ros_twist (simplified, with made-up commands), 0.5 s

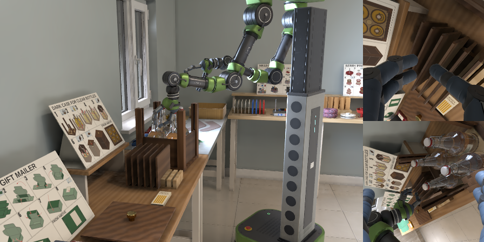R 390 403 1225, 34 68 -65, -13 -65 -75, 126, tips 0 -75 145, 12 74 146, -12 74 146. L 322 749 1038, 38 43 -82, -51 -64 -57, 16, tips 0 17 145, 12 -16 146, -12 -16 147. Base. Camera -911 1901 1414, 67 -72 -21, -73 -68 -1

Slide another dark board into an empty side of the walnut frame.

right_twist: {linear: {x: 0.000, y: 0.000, z: 0.000}, angular: {x: 0.00, y: 0.00, z: 0.00}}
right_gripper: {position: 0.126}
right_thumb: {thumb_x: 0.000, thumb_y: 0.000, thumb_z: 0.000}
right_index: {index_x: 0.000, index_y: 0.000, index_z: 0.000}
right_middle: {middle_x: 0.000, middle_y: 0.000, middle_z: 0.000}
left_twist: {linear: {x: -0.042, y: 0.034, z: -0.021}, angular: {x: -0.17, y: -0.29, z: 1.03}}
left_gripper: {position: 0.016}
left_thumb: {thumb_x: 0.000, thumb_y: 0.000, thumb_z: 0.000}
left_index: {index_x: 0.000, index_y: 0.000, index_z: 0.000}
left_middle: {middle_x: 0.000, middle_y: 0.000, middle_z: 0.000}
cmd_vel: {linear: {x: 0.000, y: 0.000}, angular: {z: 0.000}}
